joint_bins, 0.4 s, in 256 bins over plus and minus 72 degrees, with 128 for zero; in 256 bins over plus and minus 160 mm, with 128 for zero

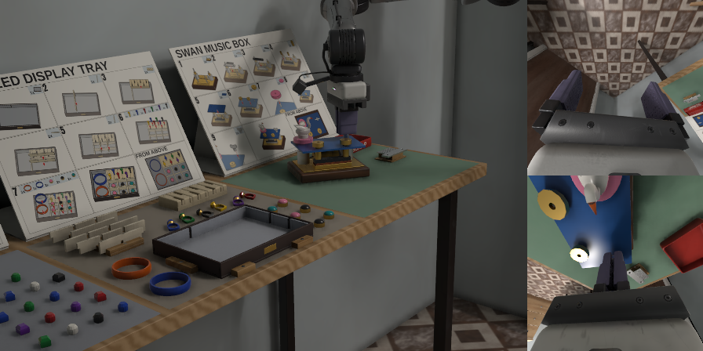R joints 36 88 -52 95 87 -74 73, 390 -601 93, 0 0 -100, -92 -40 0, 3. L joints 88 10 -82 91 88 -97 81, 497 -47 232, 0 0 -100, 0 -100 0, 94. Torso joints 368. Base. Camera 1998 -544 479, -95 -14 -29, -14 99 -3

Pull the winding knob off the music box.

129 129 129 129 129 126 130 0 128 128 128 128 128 128 128 255 128 128 128 128
